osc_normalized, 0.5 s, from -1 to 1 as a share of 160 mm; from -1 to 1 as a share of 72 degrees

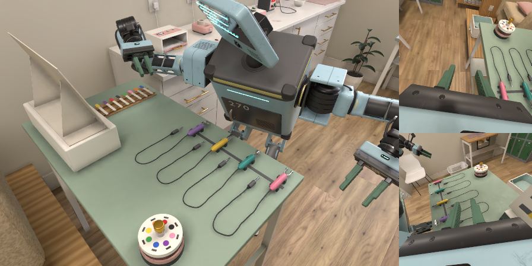R 370 -318 270, 47 73 -49, 86 -52 5, 24. L 475 401 172, 69 -32 -65, -43 -90 0, 47. Base. Camera 1007 271 685, -67 -39 -63, -50 86 0

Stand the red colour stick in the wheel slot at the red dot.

[0.181, -0.122, -0.166, -0.094, 0.032, 0.105, 0.57, 0.000, 0.000, 0.000, 0.000, 0.000, 0.000, 0.14, 0.000, 0.000, 0.000]
